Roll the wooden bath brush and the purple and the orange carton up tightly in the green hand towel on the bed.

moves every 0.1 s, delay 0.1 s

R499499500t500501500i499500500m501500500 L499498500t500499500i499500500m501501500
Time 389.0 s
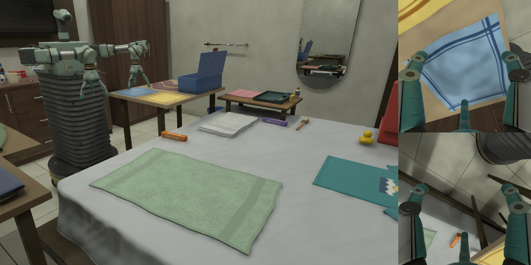C522 R340590623500600500553500585142t500418647i571541647m429541647e277531591 L385593710500600500447500415142t500582647i571459647m429459647e383528780

R499487500t500509500i492496500m508496500 L499485500t500491500i492505500m508505500
R499468500t500512500i490494500m510494500 L499464500t500488500i490506500m510506500
R499449500t500511500i491494500m509494500 L499443500t500489500i490506500m510505500
R498438501t500508499i491495499m509495499 L498430501t500492500i491505500m509505500
R498445501t500506500i491495500m509495500 L498439501t500494500i490506500m510505500
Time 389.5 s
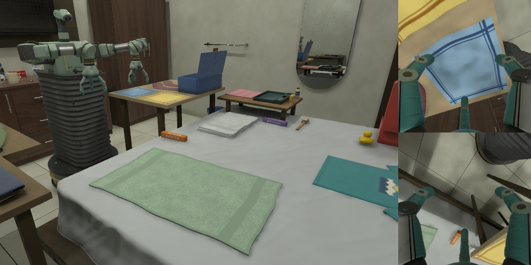C522 R340582623500600500553500584123t500431647i560535647m440535647e277527591 L386583710500600500447500415123t500569647i560465647m440465647e382524780

R498463501t500505500i491495500m509495500 L498458500t500495500i490506500m510506500
Rt500506500i490494500m510494500 L498479500t500495500i490505500m509506500
Rt500507500i490494500m510494500 Lt500493500i490506500m510506500
Rt500508500i490494500m510494500 Lt500492500i490506500m510506500
Rt500508500i490494500m510494500 Lt500492500i490506500m510506500
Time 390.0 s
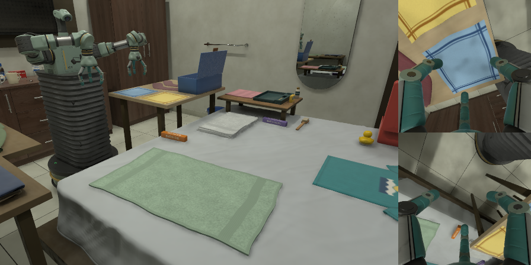C522 R340570623500600500553500585094t500441647i546526647m454526647e276517593 L385571710500600500447500415094t500560647i545474647m454474647e380515780

Rt500508500i490494500m510494500 Lt500492500i490506500m510506500
Rt500508500i496498500m504498500 Lt500491500i490506500m511506500
Rt500508500i496498500m504498500 Lt500491500i490506500m510506500
R498497500t500507500i499500500m501500500 L498498501t500489500i495503500m505503500
Rt500509499i486492497m514492497 Lt500488500i496502500m504502500
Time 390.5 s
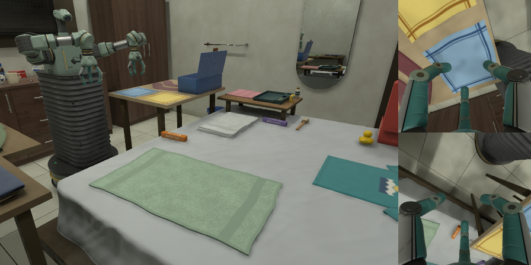C522 R339570623500600500553500585071t500453647i536521647m464521647e276517593 L385570710500600500447500415063t500547647i531482647m469482647e380515780

Rt500503500i499499500m501499500 Lt500488500
Rt500506499i494496498m506496498 Lt500491498i487508496m513507496
Rt500502500i505503501m495503501 Lt500496500i499500500m501500500
R499499501 Lt500499500
hold
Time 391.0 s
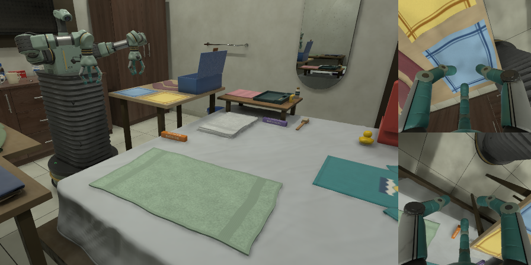C522 R339570623500600500553500585058t500461646i531518646m469518646e276517593 L385570710500600500447500415043t500533646i524486646m476486646e380515780

hold
B500503500
B500507500
B499512500
B499517500
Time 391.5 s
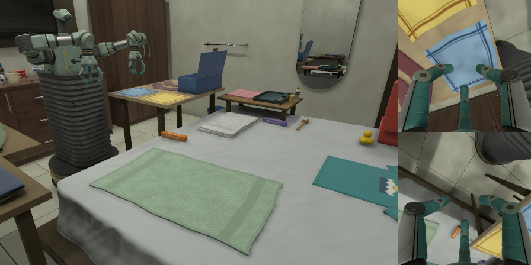C522 R340570624500600500553500585063t500460646i534520647m466520647e277517594 L386570711500600500447500415049t500533647i528483647m472484647e381515781

B499522500
B499527500
B499531501
B499536501
B498541501
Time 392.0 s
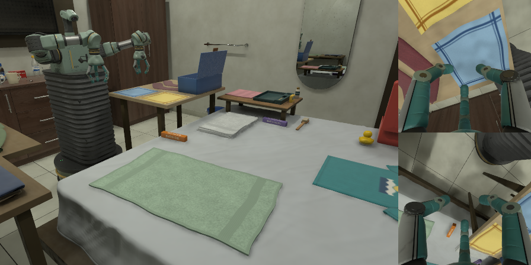C522 R346570635500600500553500585063t500460646i534520647m466520647e282517603 L392570722500600500447500415049t500533647i528483647m472484647e387515791

B498545500
B498549500
B498553500
B497557501
B497560501
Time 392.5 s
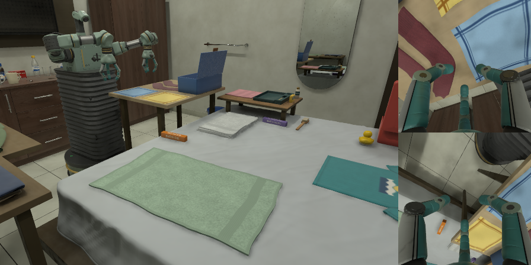C522 R358570656500600500553500585063t500460646i534520647m466520647e294517623 L404570743500600500447500415049t500533647i528483647m472484647e398515811

B497563501
B498566500
B497569501
B497571501
B497573501
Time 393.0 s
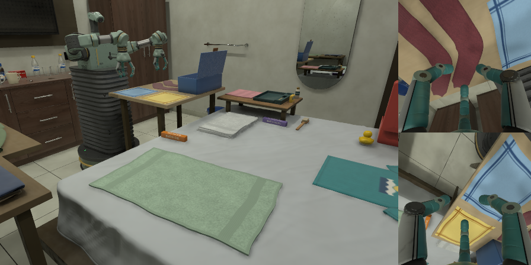C522 R375570685500600500553500585063t500460646i534520647m466520647e310517651 L420570772500600500447500415049t500533647i528483647m472484647e414515839

B497575500
B497577501
B496578501
B497579501
B496579501
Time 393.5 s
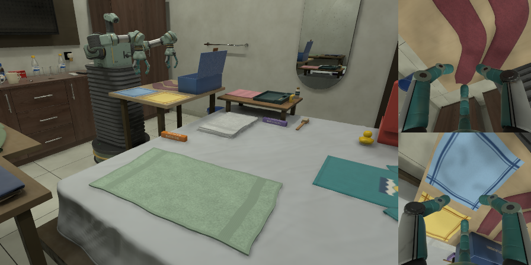C522 R394570718500600500553500585063t500460646i534520647m466520647e329517684 L439570805500600500447500415049t500533647i528483647m472484647e432515872

B497580501
B497580501
B497579500
B496578501
B496577501
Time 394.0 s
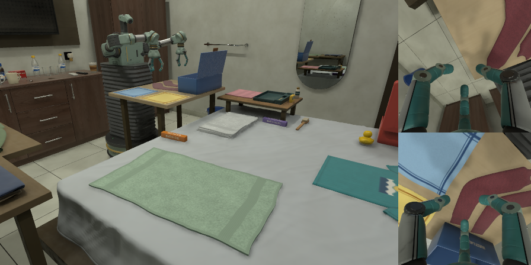C522 R414570753500600500553500585063t500460646i534520647m466520647e349517719 L459570840500600500447500415049t500533647i528483647m472484647e451515907

B497577501
B497575501
B497573501
B497570501
B497568500
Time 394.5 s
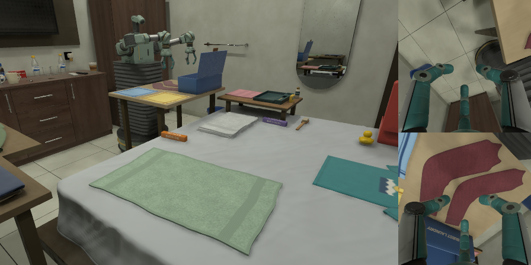C522 R433570787500600500552500585063t500460646i534520647m466520647e368517752 L477570874500600500448500415049t500533647i528483647m472484647e470515941

B497565500
B498562500
B498558501
B498555501
B497551501
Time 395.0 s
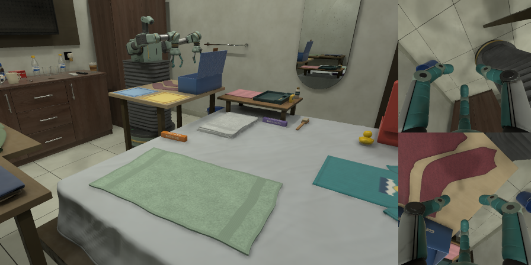C522 R448570814500600500552500585063t500460646i534520647m466520647e384517780 L493570901500600500448500415049t500533647i528483647m472484647e485515969

B498547500
B498543500
B499539500
B499535501
B499530501
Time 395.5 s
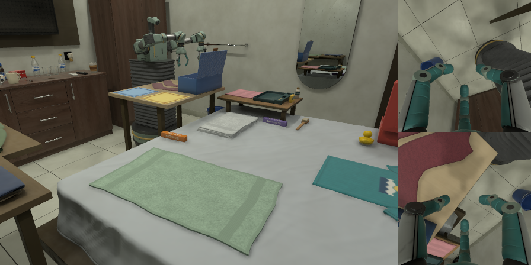C522 R459570833500600500552500585063t500460646i534520647m466520647e395517800 L503570921500600500448500415049t500533647i528483647m472484647e496515989

B499525500
B499520500
B499515500
B499510500
hold
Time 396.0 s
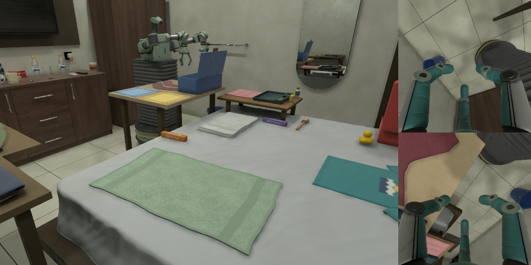C522 R464570843500600500552500585063t500460646i534520647m466520647e401517811 L509570931500600500448500415049t500533647i528483647m472484647e502515999

B502503500
B506504500
B513507500
B519511500
B525515500
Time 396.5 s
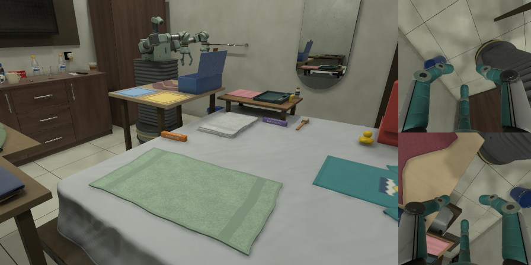C522 R467570843500600500552500585063t500460646i534520647m466520647e404517812 L512570931500600500448500415049t500533647i528483647m472484647e505515999

B531519500
B536522500
B541525500
B545528500
B550530501
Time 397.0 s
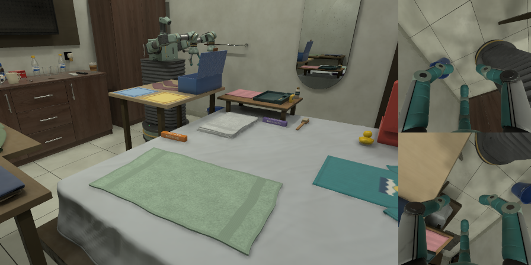C522 R488570843500600500552500585063t500460646i534520647m466520647e423517812 L532570931500600500448500415049t500533647i528483647m472484647e524515999

B553532501
B556534501
B558535500
B559536500
B560536500
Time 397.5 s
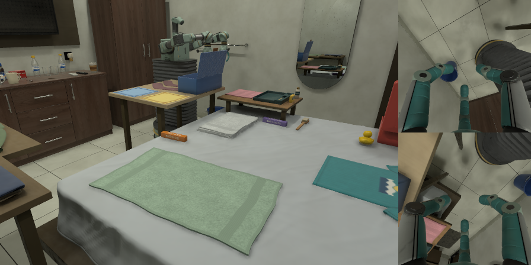C522 R520570844500600500552500586063t500460646i534520647m466520647e454517812 L565570931500600500448500414049t500533647i528483647m472484647e555515999

B560536500
B560536500
B558535501
B556534501
B553532500
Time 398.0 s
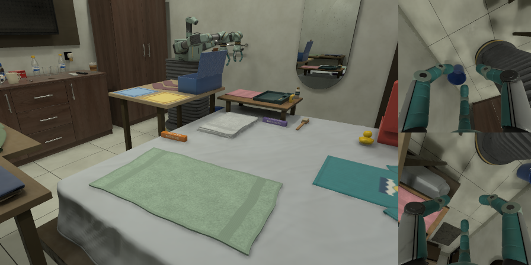C522 R555570844500600500552500586063t500460646i534520647m466520647e489517812 L599570931500600500448500414049t500533647i528483647m472484647e590515999

B550531500
B547529500
B542526500
B537522500
B532519500
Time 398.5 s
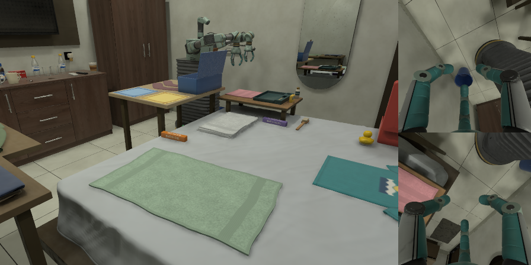C522 R583570844500600500552500586063t500460646i534520647m466520647e518517812 L627571932500600500448500414049t500533647i528483647m472484647e618515999

B527516500
B520513500
B514509501
B508505500
hold
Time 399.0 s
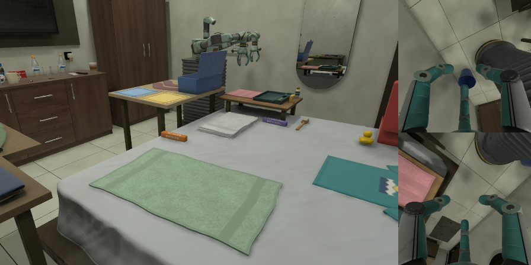C522 R596570844500600500552500586063t500460646i534520647m466520647e532517812 L640570932500600500448500414049t500533647i528483647m472484647e633515999

hold
hold
hold
hold
hold
